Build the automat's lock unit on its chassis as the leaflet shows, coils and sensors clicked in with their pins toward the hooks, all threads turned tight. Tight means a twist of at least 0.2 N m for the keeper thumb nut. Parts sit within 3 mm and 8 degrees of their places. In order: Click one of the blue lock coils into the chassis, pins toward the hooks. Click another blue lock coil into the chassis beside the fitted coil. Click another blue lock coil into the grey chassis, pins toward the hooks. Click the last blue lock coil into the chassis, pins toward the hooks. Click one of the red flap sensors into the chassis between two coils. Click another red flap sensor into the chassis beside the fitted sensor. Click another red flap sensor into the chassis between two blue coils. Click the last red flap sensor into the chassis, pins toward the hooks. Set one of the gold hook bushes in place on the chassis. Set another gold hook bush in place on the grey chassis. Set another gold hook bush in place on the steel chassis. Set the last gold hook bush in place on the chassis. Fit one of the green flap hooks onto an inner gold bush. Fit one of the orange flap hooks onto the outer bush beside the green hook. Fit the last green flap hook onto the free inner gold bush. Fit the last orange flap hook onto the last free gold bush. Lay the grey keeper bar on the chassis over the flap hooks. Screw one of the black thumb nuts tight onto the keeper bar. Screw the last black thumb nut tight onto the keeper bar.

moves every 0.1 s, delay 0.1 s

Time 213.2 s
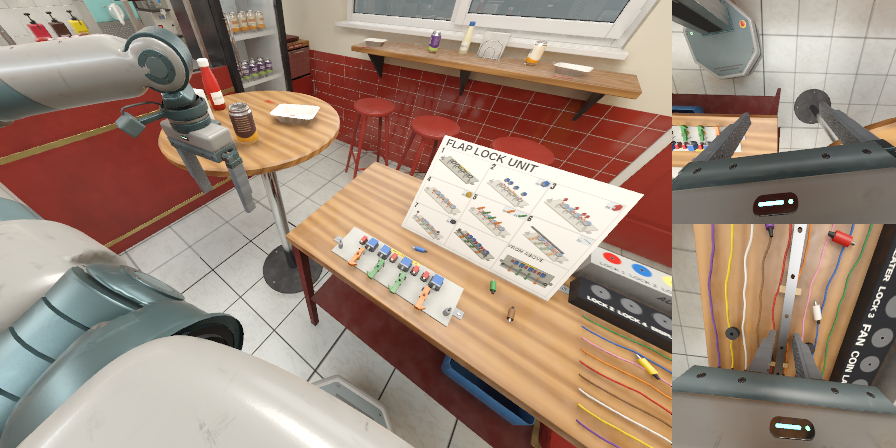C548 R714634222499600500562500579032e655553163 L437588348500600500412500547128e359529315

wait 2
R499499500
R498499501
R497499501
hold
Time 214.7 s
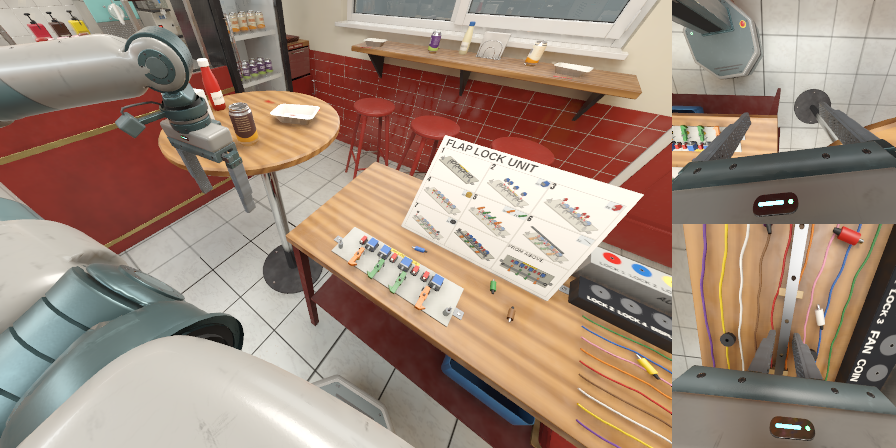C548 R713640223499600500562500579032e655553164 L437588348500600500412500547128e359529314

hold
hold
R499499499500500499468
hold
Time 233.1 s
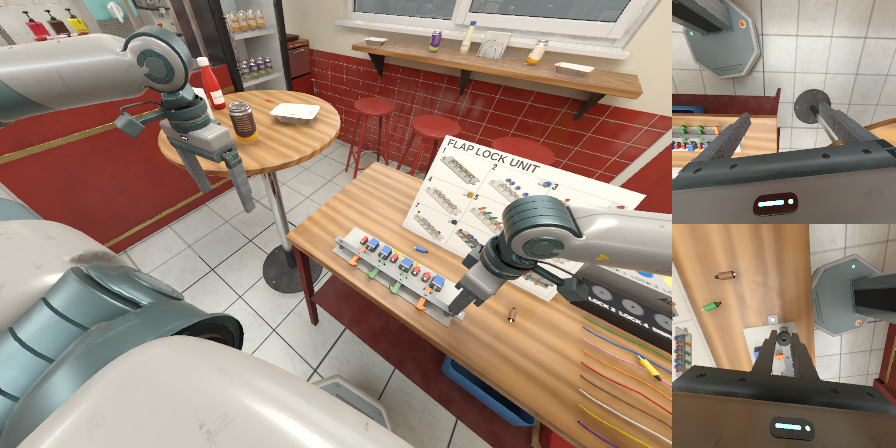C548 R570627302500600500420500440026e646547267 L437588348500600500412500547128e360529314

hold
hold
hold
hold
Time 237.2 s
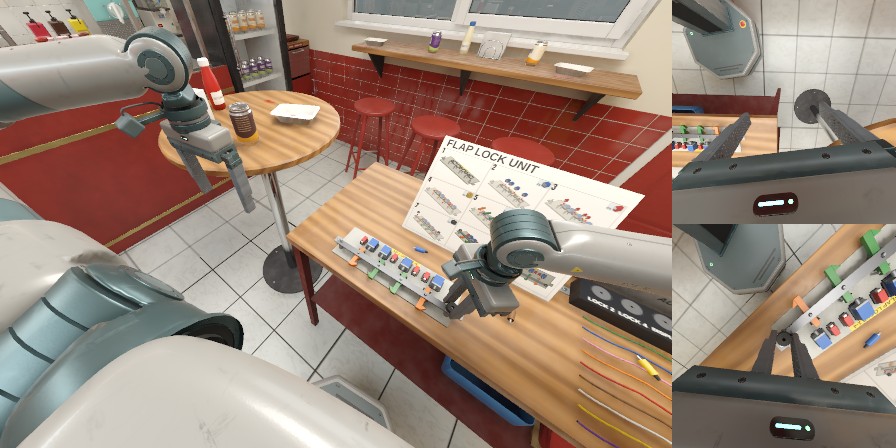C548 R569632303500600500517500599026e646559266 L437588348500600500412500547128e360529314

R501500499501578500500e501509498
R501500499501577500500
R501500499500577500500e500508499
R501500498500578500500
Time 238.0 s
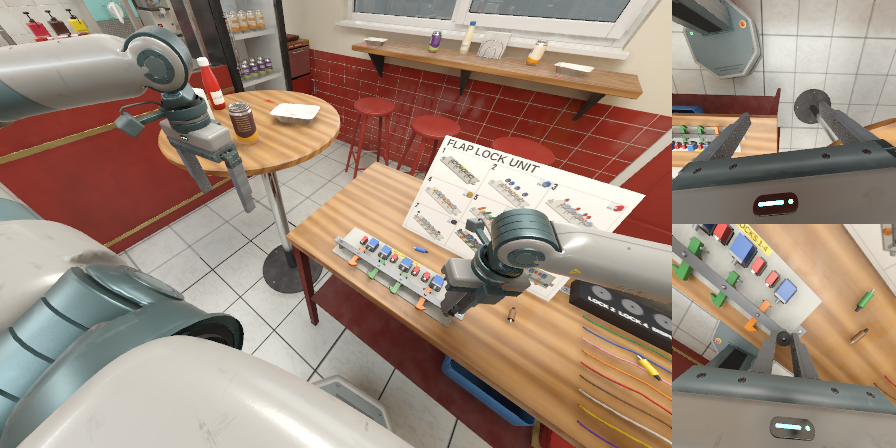C548 R570633303500600500592500461026e646564265 L437588348500600500412500547128e360529314

R501500498500578500500
R501500498500578500500e499509499
R501501498500576500500
R501500498500559500500
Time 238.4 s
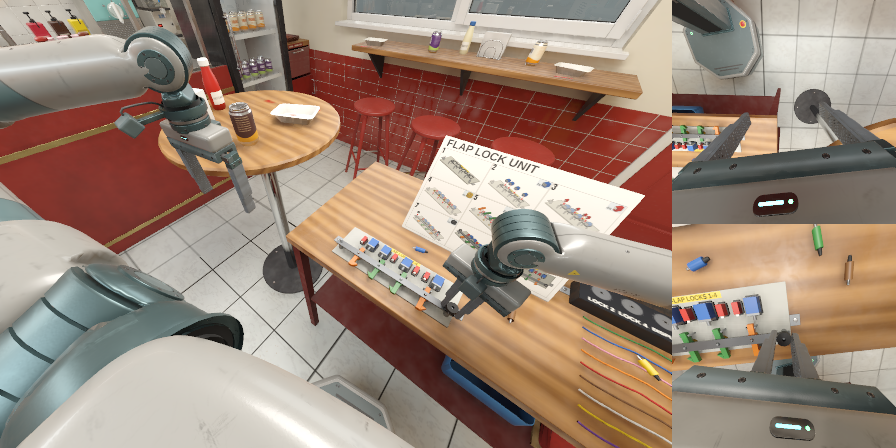C548 R570633303500600500532500405026e646567265 L437588348500600500412500547128e360529314

R500500498500536500500
hold
hold
hold
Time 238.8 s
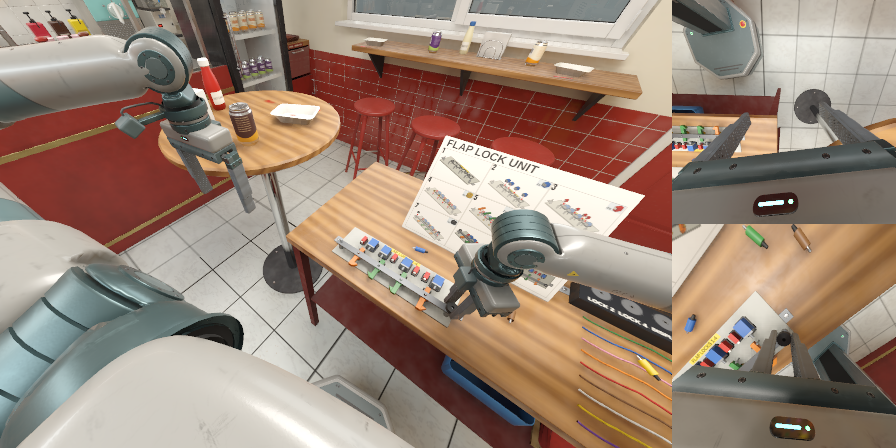C548 R570633302500600500501500400026e646569265 L437588348500600500412500547128e360529314

hold
R500500498500477500510
R500500498500454500509e501493501
R500500498500434500500
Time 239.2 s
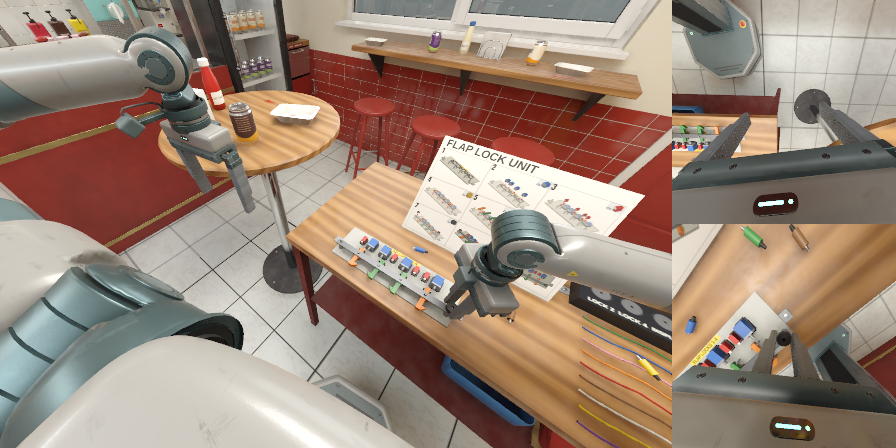C548 R570633302500600500511500401035e645568265 L437588348500600500412500547128e360529314

R501499499500427500500
R501499499500425500500
R501499500500424500500e502488501
R500499499500424500500
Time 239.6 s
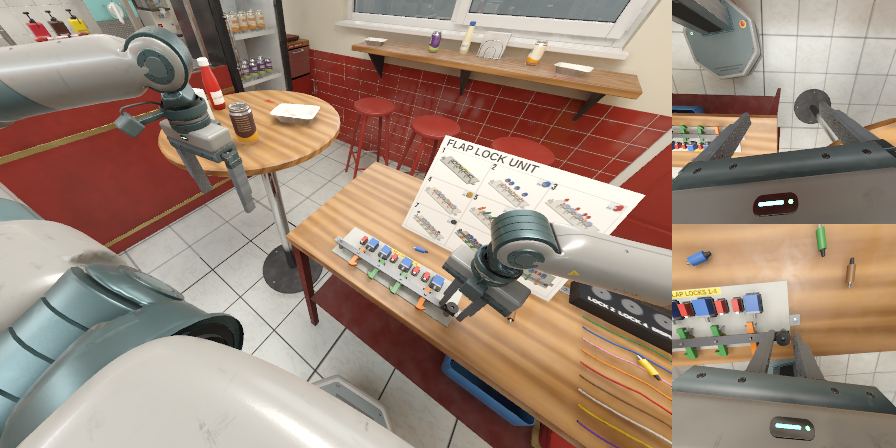C548 R570633302500600500578500437035e646565265 L437588348500600500412500547128e360529314

R500499499500424500500
R500499499500424500500
R500499499500424500500e502491500
R500499499500424500500
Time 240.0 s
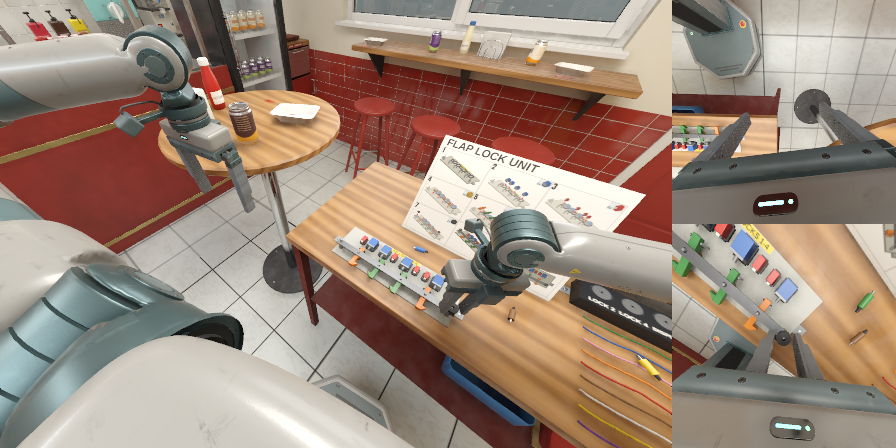C548 R570633302501600500597499525035e646562266 L437588348500600500412500547128e360529314

R500499499500424501500
R500499499500424500500
R501499499500424500500e501492500
R500499499500424500500
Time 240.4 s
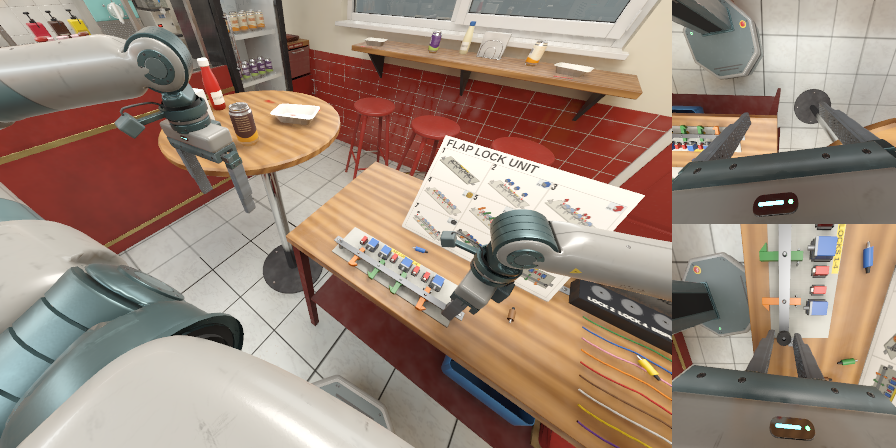C548 R570633302500600500556500583035e646560266 L437588348500600500412500547128e360529314

R500499499500424500500e501488501
R500499498500424500500
R500499498500424500500
R500499498500424500500
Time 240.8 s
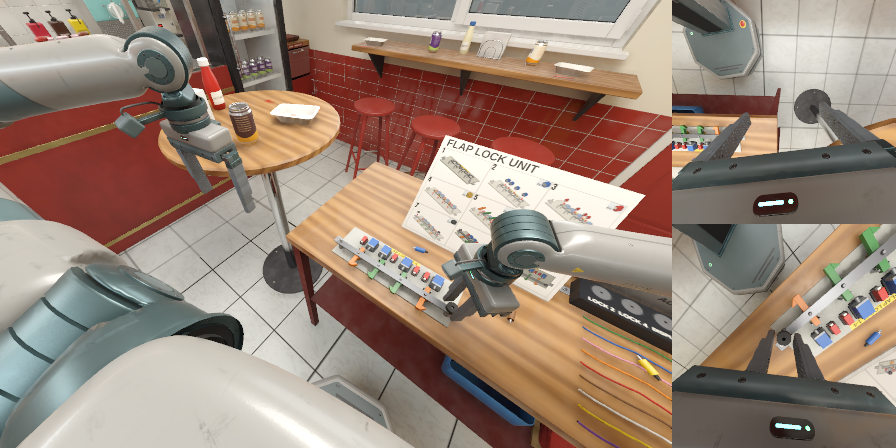C548 R570633302500600500476500597035e646556266 L437588348500600500412500547128e360529314

R500499499500424500500e500492501
R501499499500424500500
R501499499500424500500
R500499499500424500500
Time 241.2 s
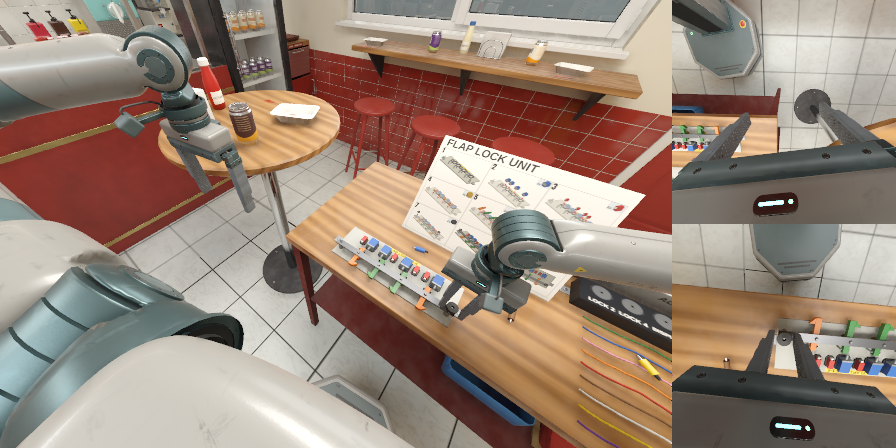C548 R570632302500600500408500539035e646554266 L437588348500600500412500547128e360529314

R500499499500423500500e498491503
R500499499500425499500
R500499499500442499500
R500499499500465500465
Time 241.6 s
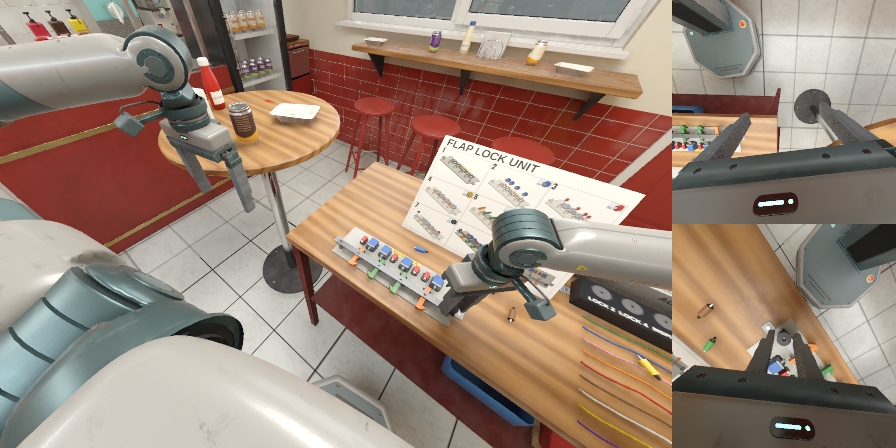C548 R570632302500600500405500468035e645551267 L437588348500600500412500547128e360529314

hold
hold
hold
hold
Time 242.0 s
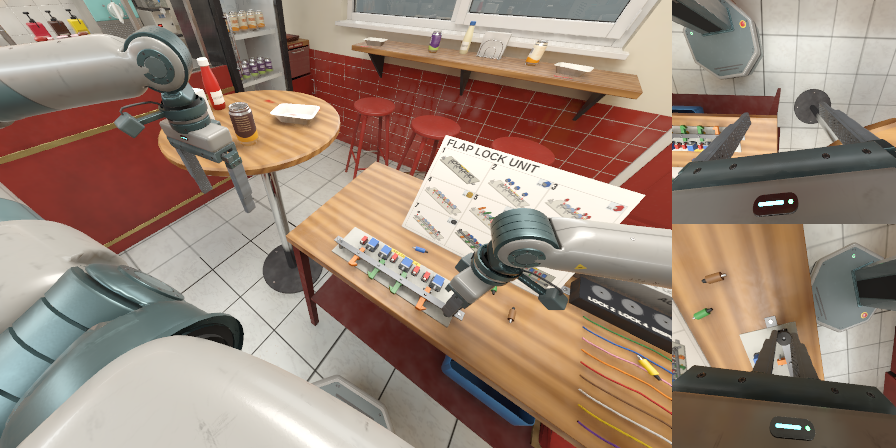C548 R570632303500600500414500449024e645551267 L437588348500600500412500547128e360529314

hold
R501500498500524500500
R500500498500547500500
R500500498500567500500e501507499
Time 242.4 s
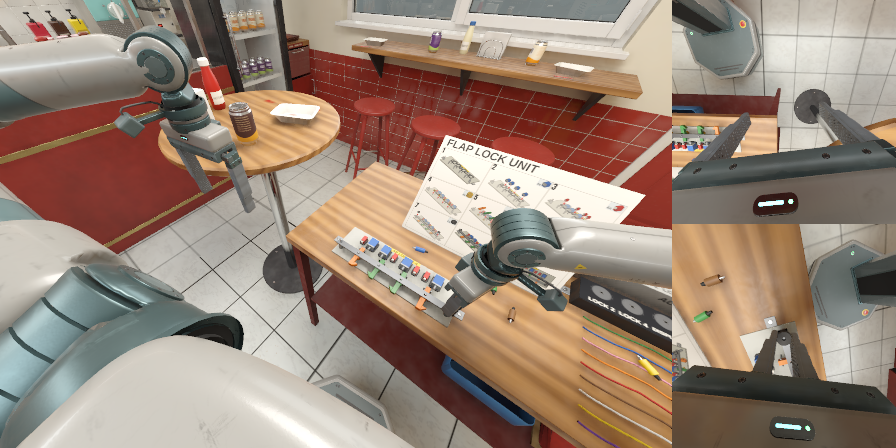C548 R570632302500600500406500466024e646552267 L437588348500600500412500547128e360529314

R500500498500574500500
R500500498500577500500
R500500498500578500500e501506499
R500500498500578500500
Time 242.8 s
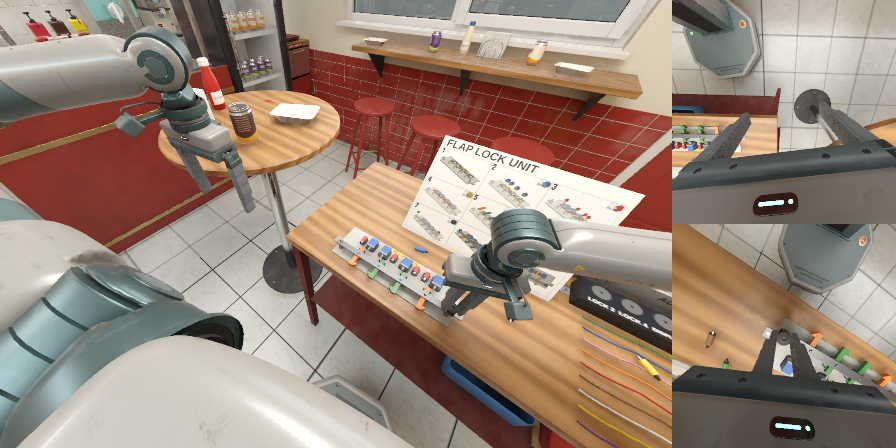C548 R570632302500600500416500555024e646554267 L437588348500600500412500547128e360529314

R500500498500578500500
R500500498500578500500
R500500498500578500500
R500500498500578500500e500509499
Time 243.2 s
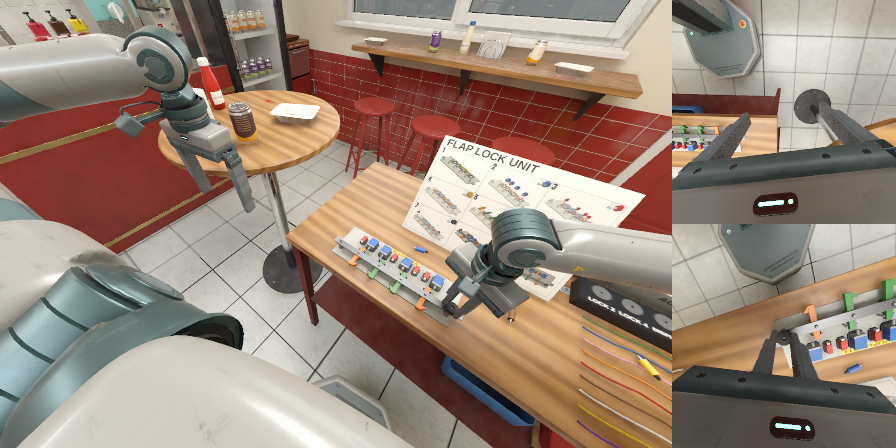C548 R570632302500600500475500597024e646557266 L437588348500600500412500547128e360529314

R500500498500578500500
R500500498500578500500
R500500498500578500500e500509499
R500500498500578500500
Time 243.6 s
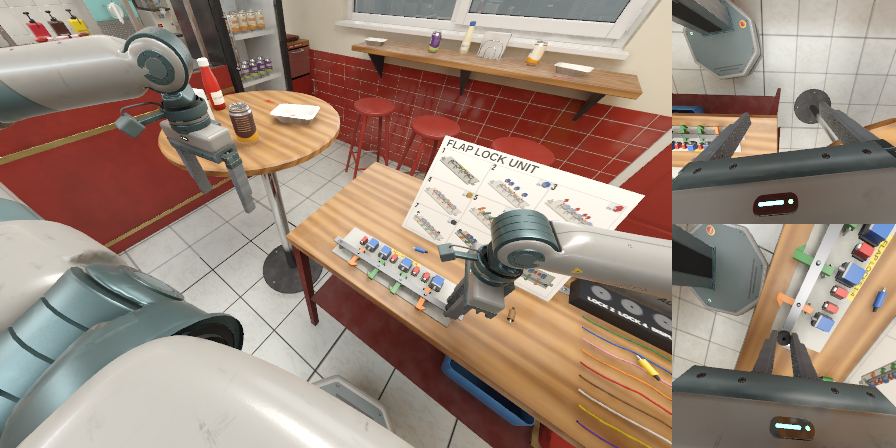C548 R570633302500600500565500576024e646560266 L437588348500600500412500547128e360529314

R500500498500578500500
R500500498500578500500e500509499
R500500498500577500500
R500500499500577500500
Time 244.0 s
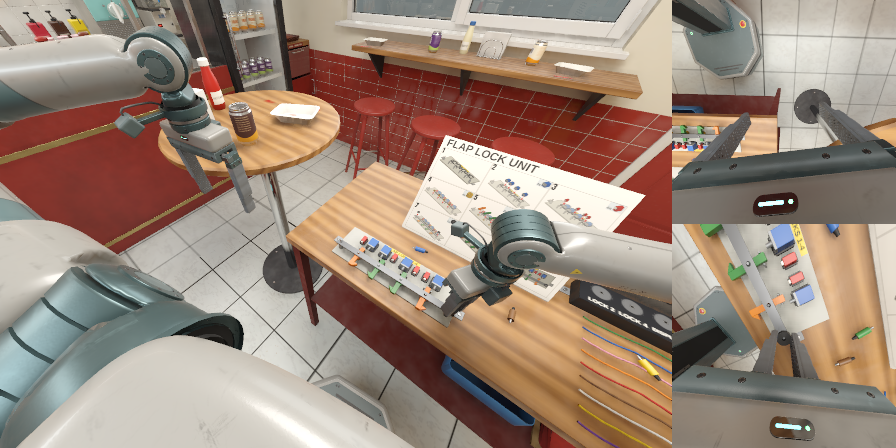C548 R570633302500600500600500502024e646562265 L437588348500600500412500547128e360529314

R500500499500578500500e499509500
R500500499500578500500
R500500498500578500500
R501500498500578500500e499509499
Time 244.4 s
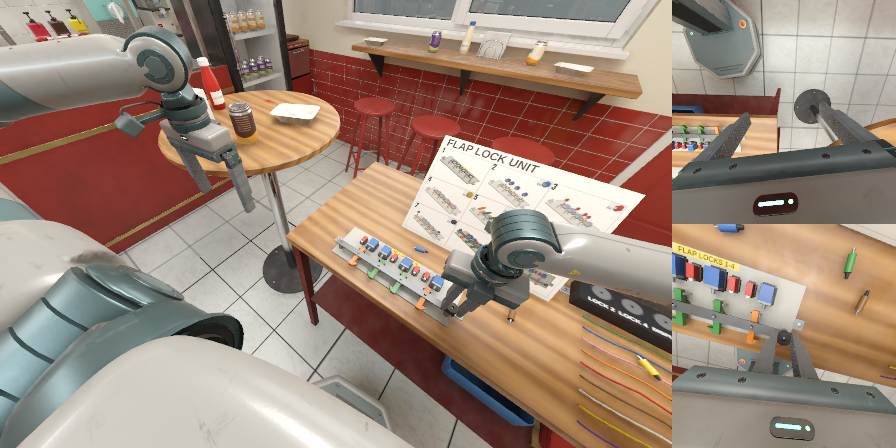C548 R570632302500600500575500434024e646565265 L437588348500600500412500547128e360529314

R501500498500578500500
R501500498500576500500
R501500498500559500500
R501500498500536500500
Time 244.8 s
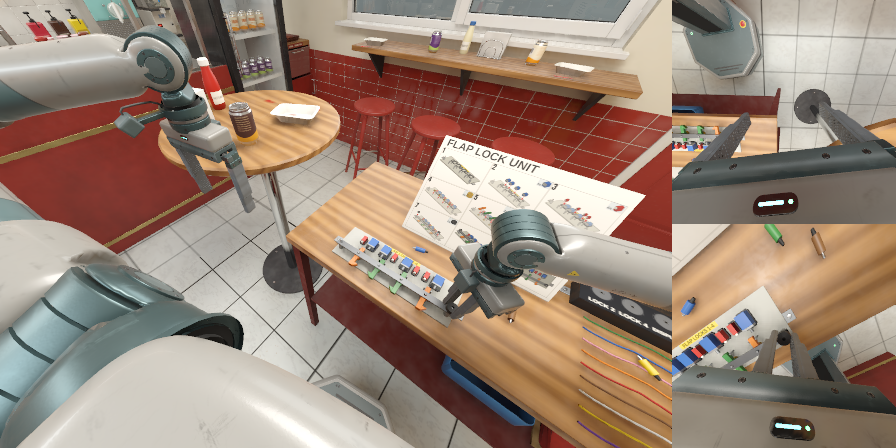C548 R570632302500600500498500400024e646568265 L437588348500600500412500547128e360529314

hold
hold
hold
hold
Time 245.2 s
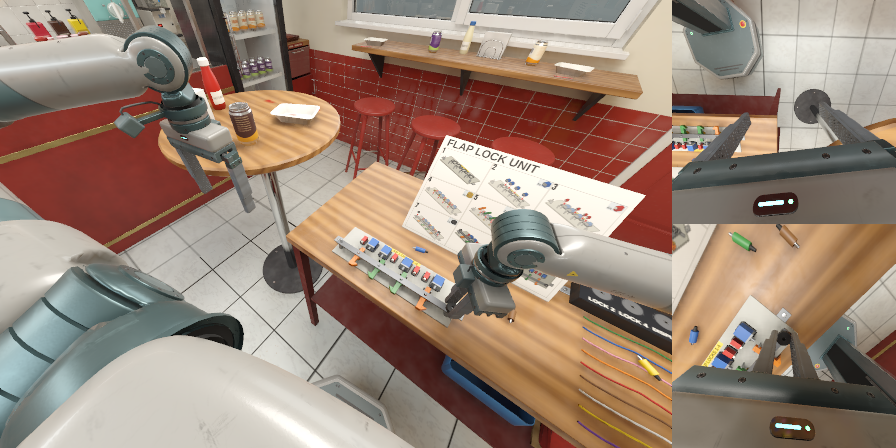C548 R570633302500600500489500401024e645569265 L437588348500600500412500547128e360529314

R501500498500476500511e500495501
R501500498500453500500
R500499499500433500500
R500499499500426500500e502489501
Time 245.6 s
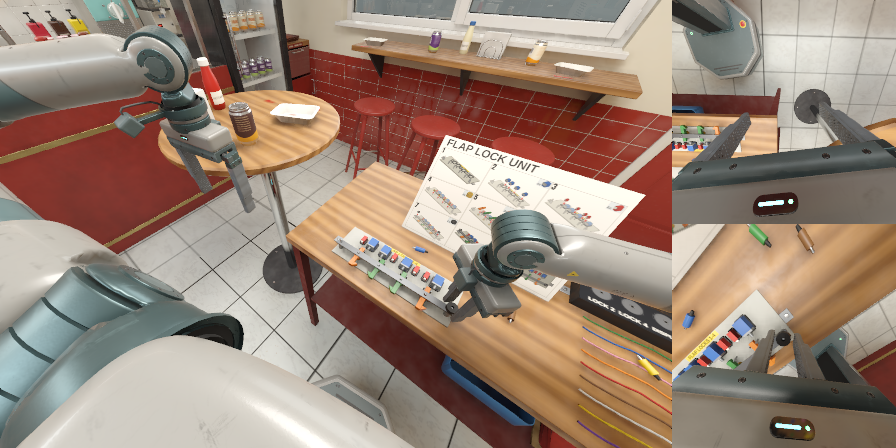C548 R570633302500600500526500404035e645568265 L437588348500600500412500547128e360529314

R500499500500423500500
R500499499500423500500
R500499499500423500500e500490502
R500499499500423500500
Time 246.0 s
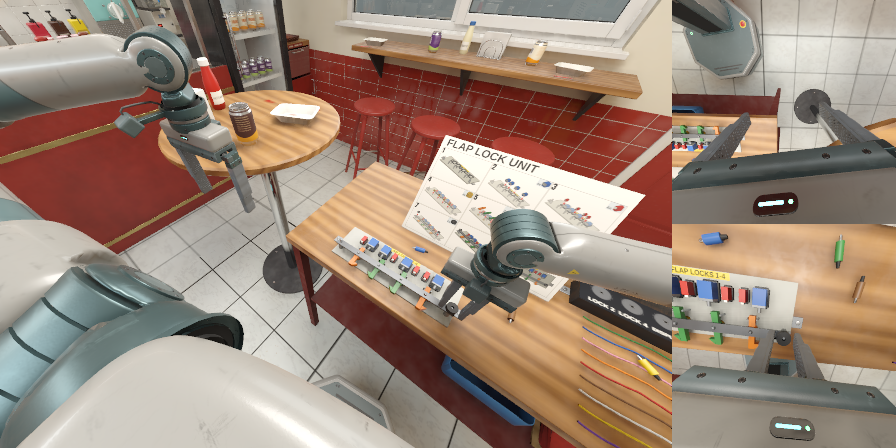C548 R570633302500600500589500455035e646564265 L437588348500600500412500547128e360529314

R500499499500423500500
R500499499500423500500e501491501
R500500499500423500500
R501499499500422501500
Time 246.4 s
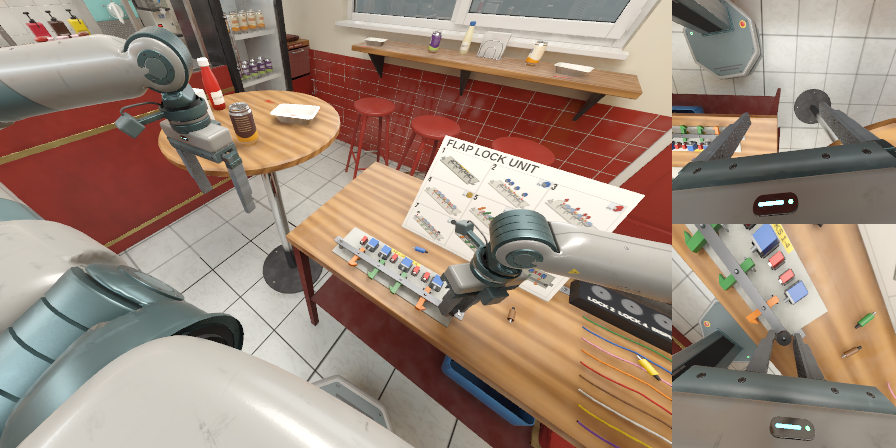C548 R570633302501600500593499537035e646562266 L437588348500600500412500547128e360529314

R500499499500422501500e501490500
R501499498500422500500
R501499498500423500500
R500499499500423500500
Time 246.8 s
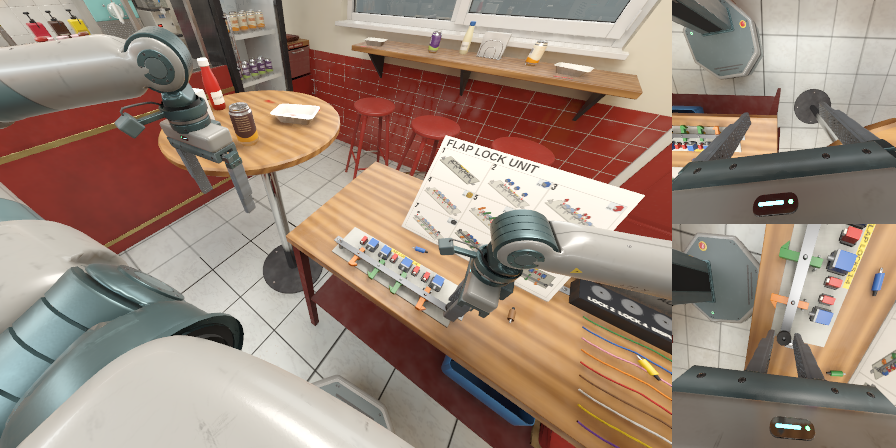C548 R570633302500600500534500594035e646559266 L437588348500600500412500547128e360529314

R500499499500423500500e499491502
R500500499500423500500
R500500498500423500500
R500499499500423500500e499491502
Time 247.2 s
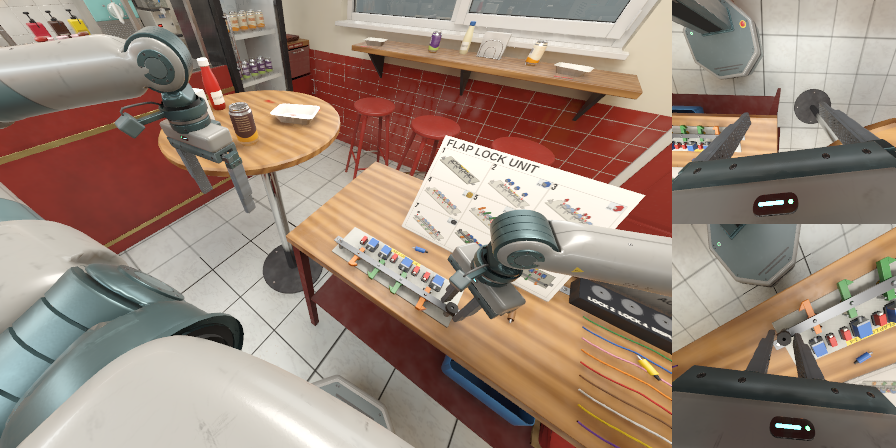C548 R570633302500600500453500588035e646556266 L437588348500600500412500547128e360529314

R501499498500423500500
R501499499500422500500
R500499499500422500500e500491501
R500499499500422500500
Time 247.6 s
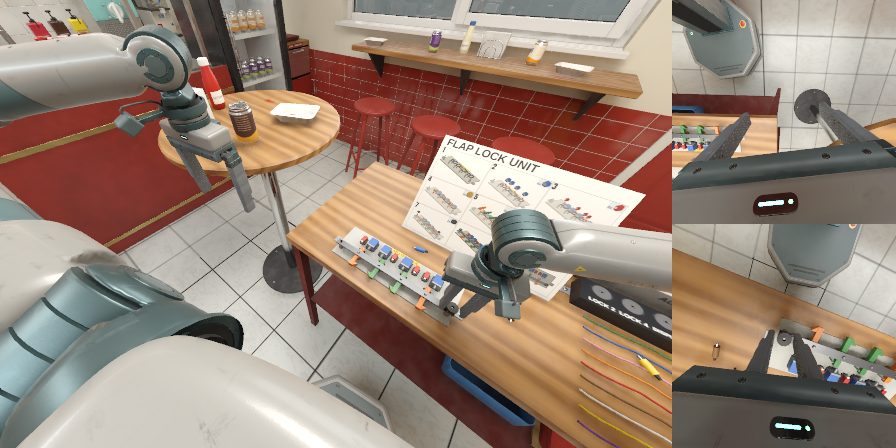C548 R569632302500600500401500512035e646554267 L437588348500600500412500547128e360529314

R500499499500423500500
R500500498500423500500
R501499499500424500500e498492502
R501499499501440500500
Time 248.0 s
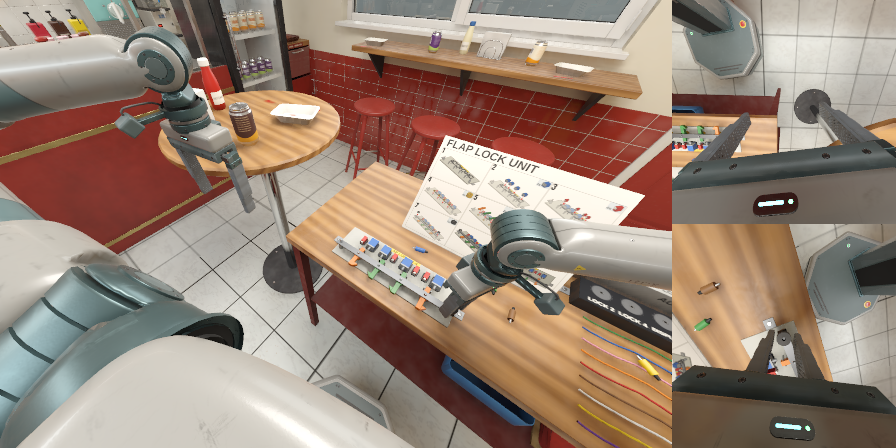C548 R569633302500600500418500443035e645551267 L437588348500600500412500547128e360529314

R501499499501462500465
hold
hold
hold
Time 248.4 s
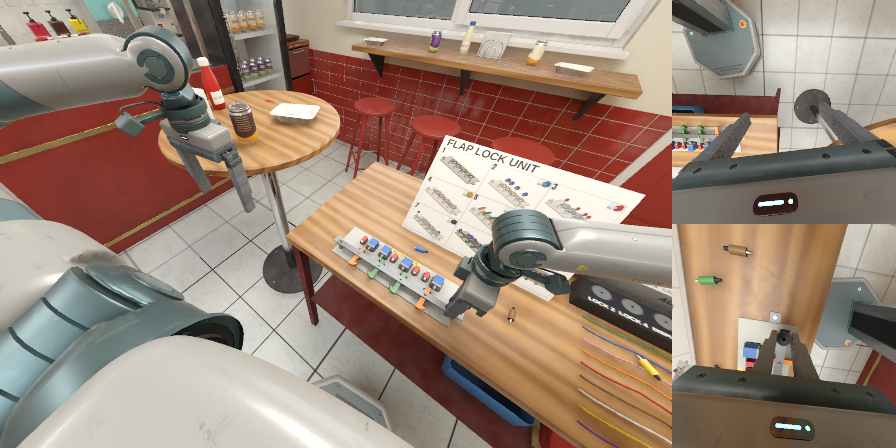C548 R570632302500600500441500419025e645550267 L437588348500600500412500547128e360529314

hold
hold
R500500499500524500500
R500500499500547500500
R500500499500567500500e500506501
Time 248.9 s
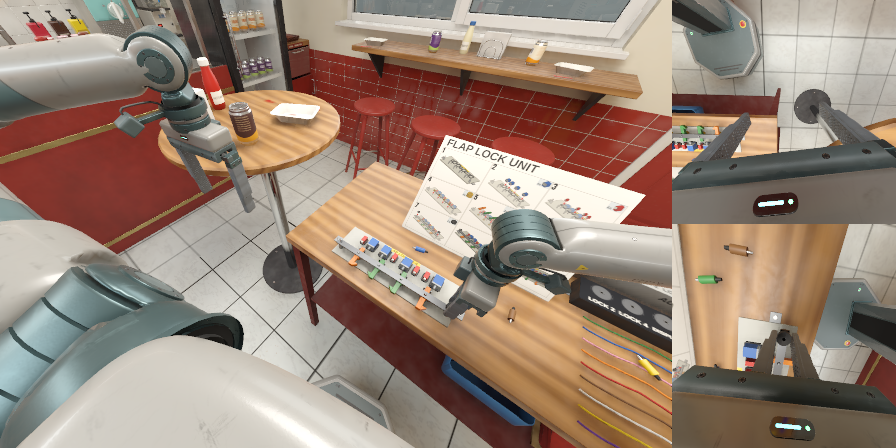C548 R570632302500600500427500431025e646551267 L437588348500600500412500547128e360529314

R500500499500574500500
R500500499500576500500
R500500499500577500500
R500500499500578500500e500507500
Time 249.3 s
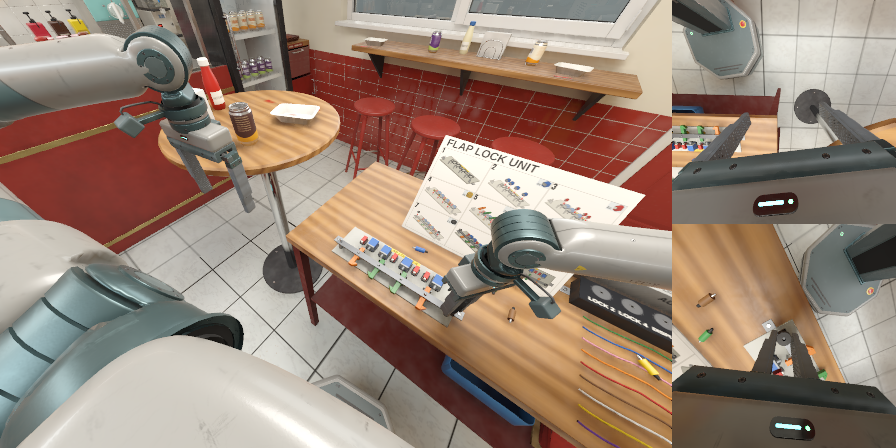C548 R570633303500600500400500495025e646553267 L437588348500600500412500547128e360529314

R501500499500578500500
R501500499500578500500
R501500499500578500500
R501500499500578500500e501507499
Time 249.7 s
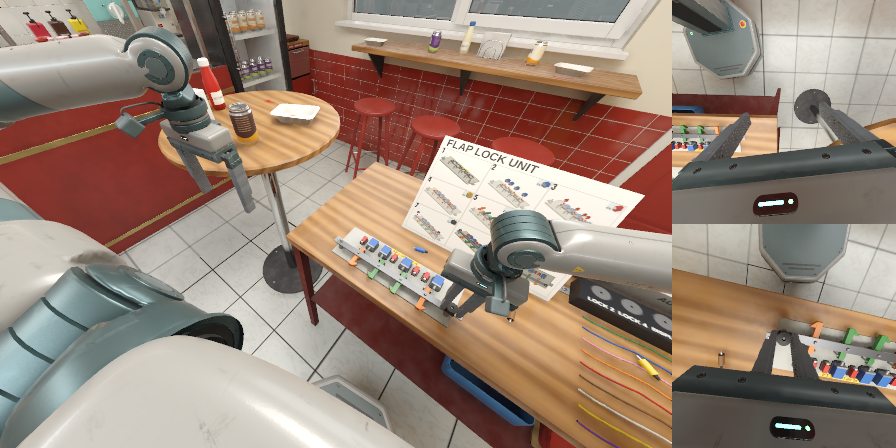C548 R570633303500600500438500579025e646556266 L437588348500600500412500547128e360529314

R501500498500577500500
R501500498500577500500
R501500498500577500500
R501500498500578500500
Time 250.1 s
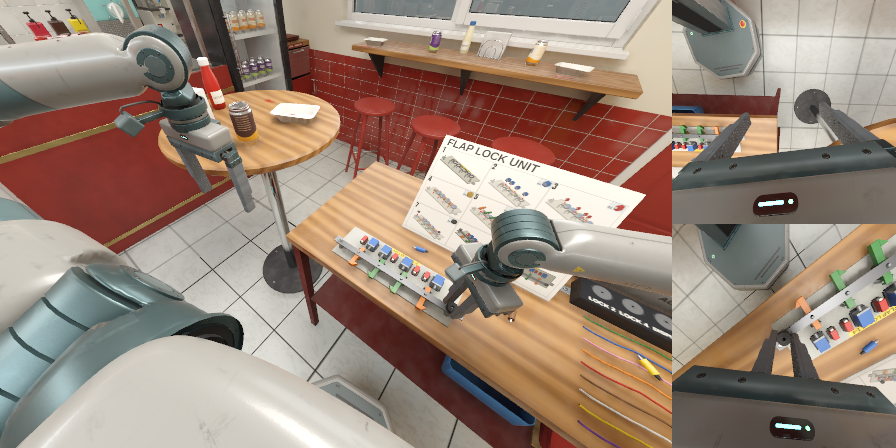C548 R570632302500600500507500600025e646558266 L437588348500600500412500547128e360529314

R501500498500578500500e500508499
R501500498500578500500
R501500498500578500500
R500500498500578500500
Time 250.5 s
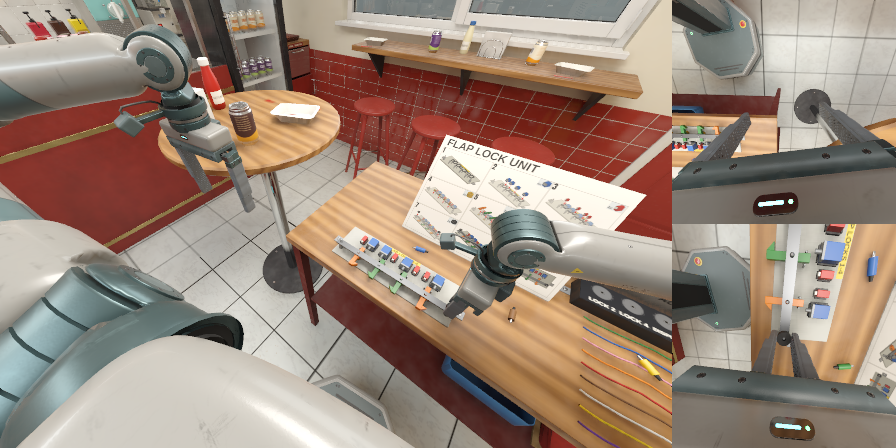C548 R570633302500600500580500560025e646561266 L437588348500600500412500547128e360529314

R500500498500577501500e499508499
R500500498500577501500
R500500498500577501500
R500500498500578500500
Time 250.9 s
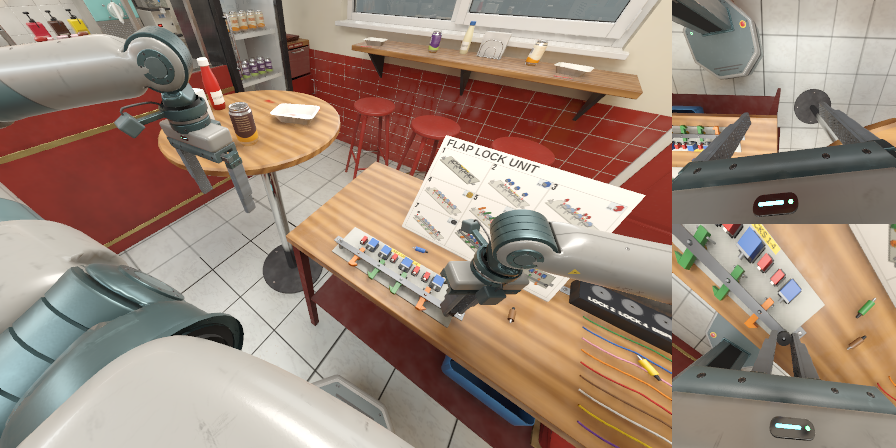C548 R570633302500600500595500470025e646564265 L437588348500600500412500547128e360529314

R500500498500578500500
R500500498500578501500e499511498
R500500498500578501500
R500500498500577500500
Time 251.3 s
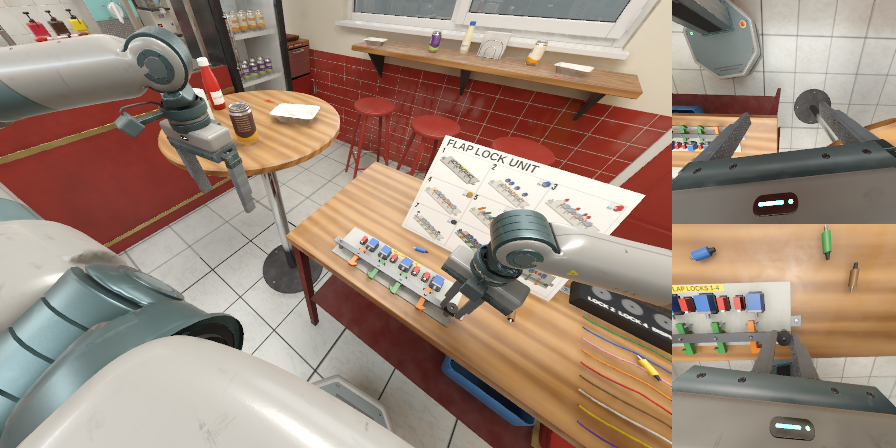C548 R570633302500600500541500409025e645567265 L437588348500600500412500547128e360529314

R500500498501561500500
R500500498501538500500
hold
hold
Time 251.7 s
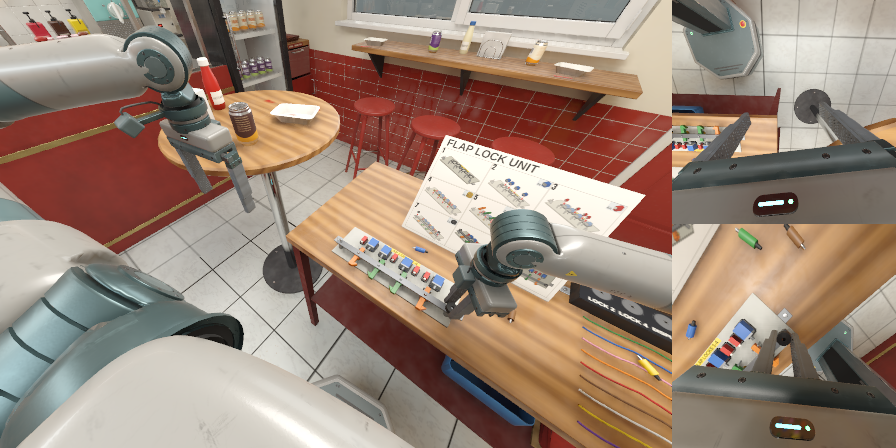C548 R570633302500600500490500401025e645570265 L437588348500600500412500547128e360529314

hold
hold
R500500498500476500510e502494500
R500500498500452500500
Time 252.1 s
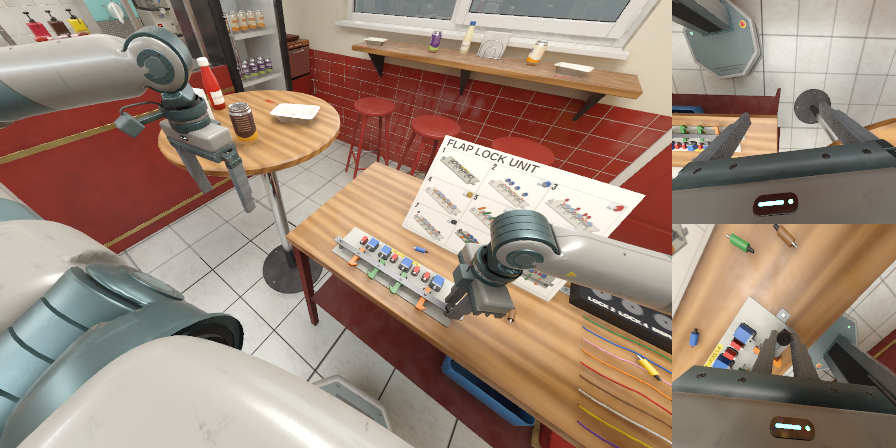C548 R570633302500600500487500401025e645570265 L437588348500600500412500547128e360529314

R500500499500432500500
R500499499500425500500e502489501
R501499499500424500500
R501499499500423500500
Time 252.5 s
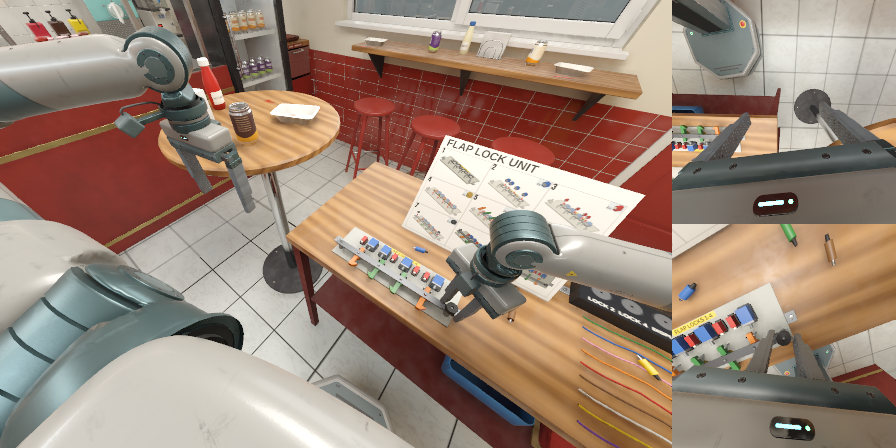C548 R570633302500600500562500421035e645566265 L437588348500600500412500547128e360529314

R500499499500423500500e502489501
R500499499500423500500
R500499499500423501500
R500499499500423501500
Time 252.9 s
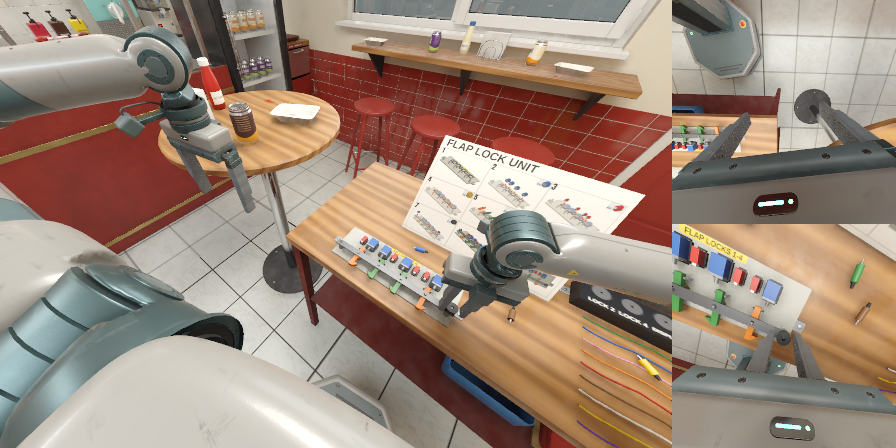C548 R570633302501600500599499483035e646563266 L437588348500600500412500547128e360529314

R501499499500423500500e500490501
R501499499500423500500
R500499499500422500500
R500500499500422500500
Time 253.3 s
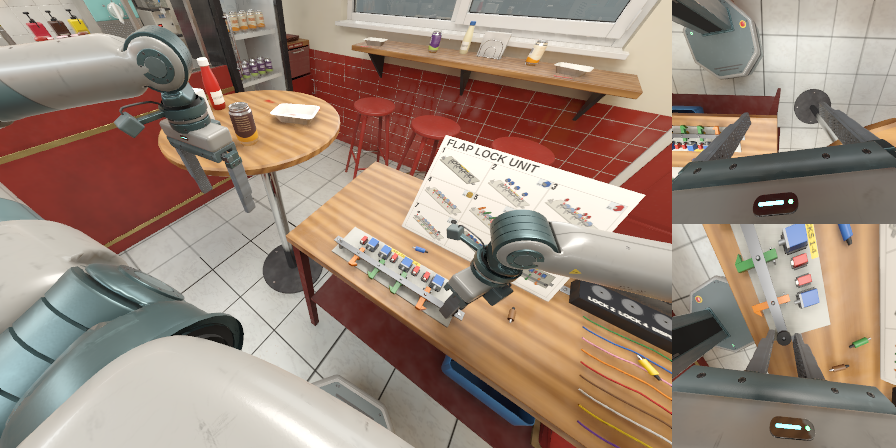C548 R570633302500600500571500570035e646560266 L437588348500600500412500547128e360529314

R500500498500422500500e499491502
R500499499500423500500
R500499499500423500500
R501499499500423500500
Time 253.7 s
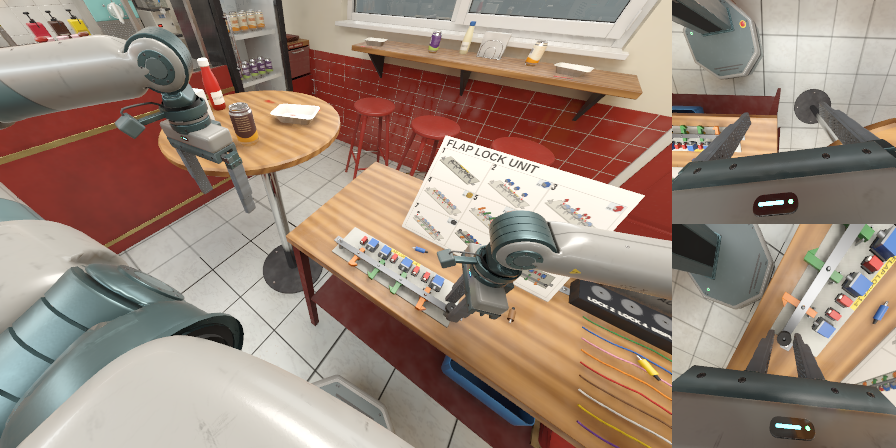C548 R569633302500600500494500600035e646558266 L437588348500600500412500547128e360529314

R501499499500423500500e501491500
R501499499500423500500
R500499498500423500500
R500499498500422500500e498492502
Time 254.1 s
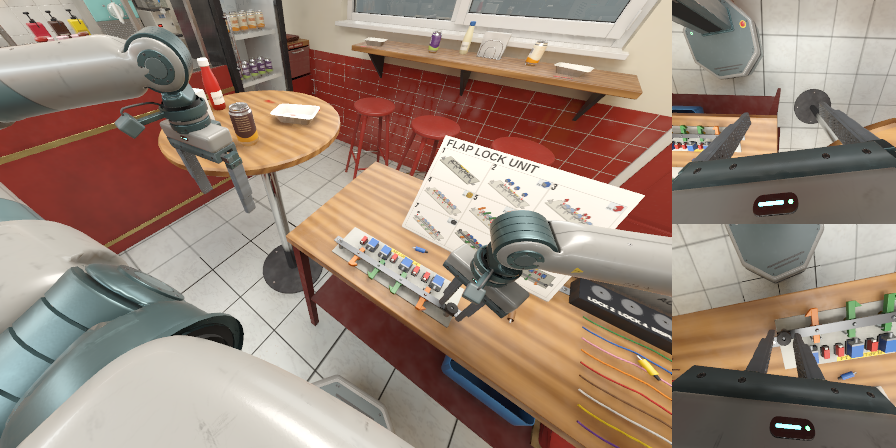C548 R570633303500600500429500570035e646555267 L437588348500600500412500547128e360529314

R500499498500422500500
R500499499500423500500
R501500499500423500500e499492502
R501499499500423500500
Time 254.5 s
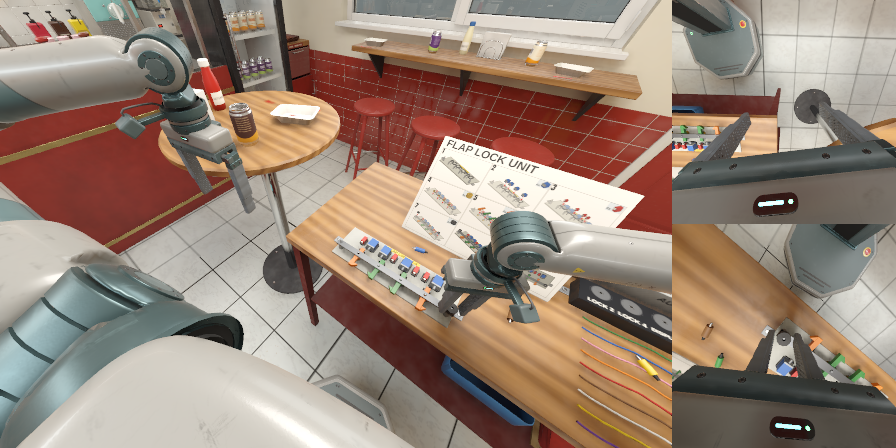C548 R570633302500600500400500493035e646553267 L437588348500600500412500547128e360530314

R500499499500423500500
R500499499500439500500
R500499499500462500465
hold
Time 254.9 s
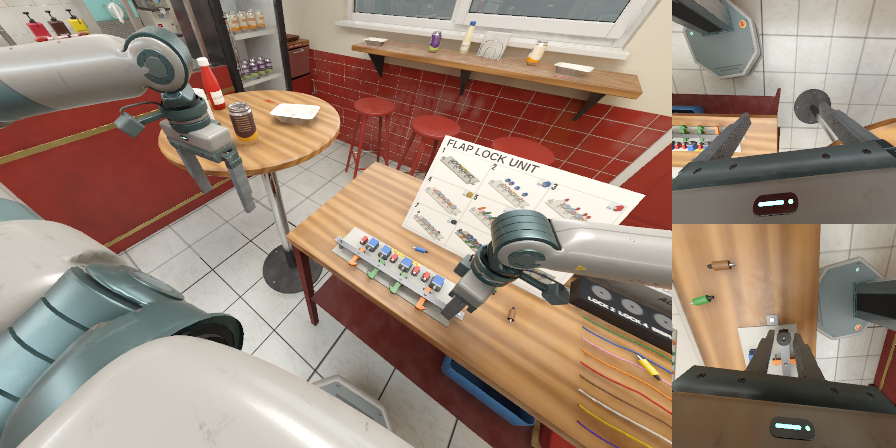C548 R570633303500600500436500423026e645551267 L437588348500600500412500547128e360529314

hold
hold
hold
hold
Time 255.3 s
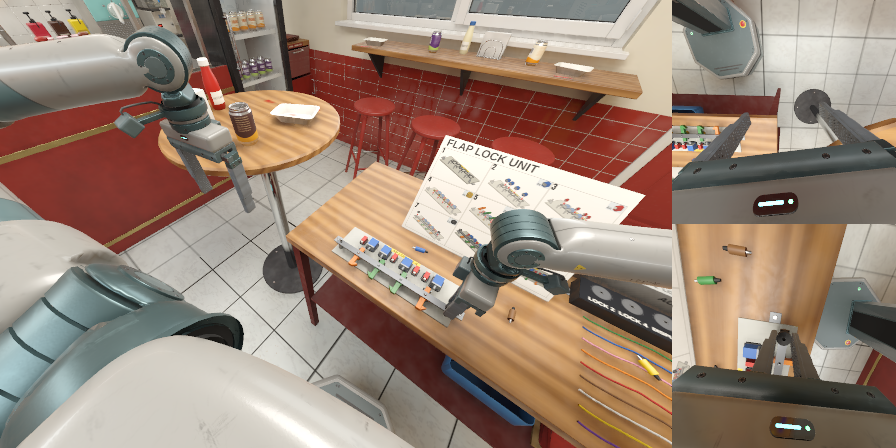C548 R569633302500600500440500420026e645551267 L437588348500600500412500547128e360529314

R501500498500524500500e500498500
R501500498500547500500
R501500498500567500500
R500500498500574500500
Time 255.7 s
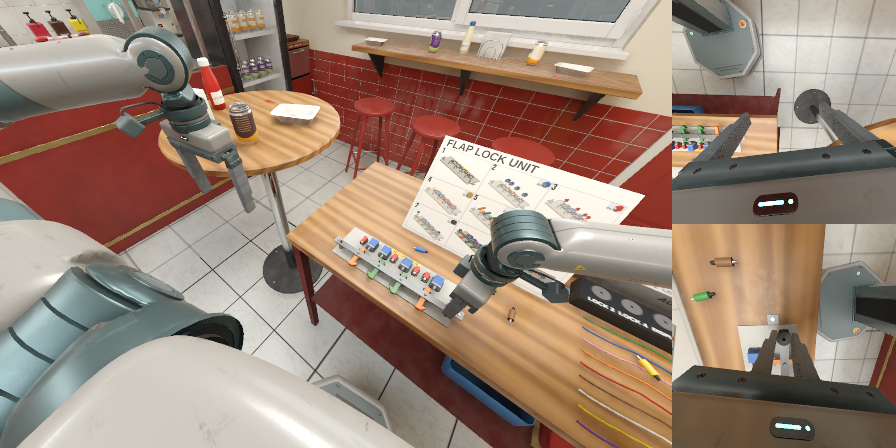C548 R570633302500600500415500448026e646551267 L437588348500600500412500547128e360529314

R500500498500576500500
R500500498500577500500e500507500
R500500498500577500500
R500500498500577500500
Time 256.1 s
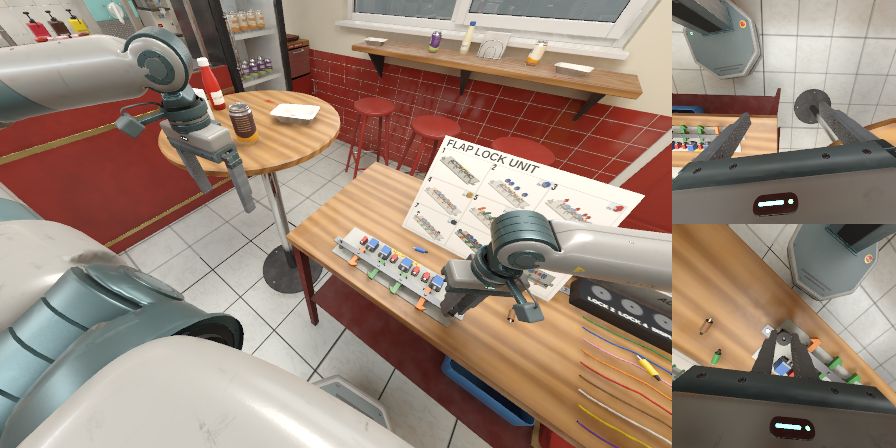C548 R569633302500600500404500528026e646554267 L437588348500600500412500547128e360529314

R500500498500577500500
R500500498500578500500e501509499
R500500498500578500500
R500500498500578500500
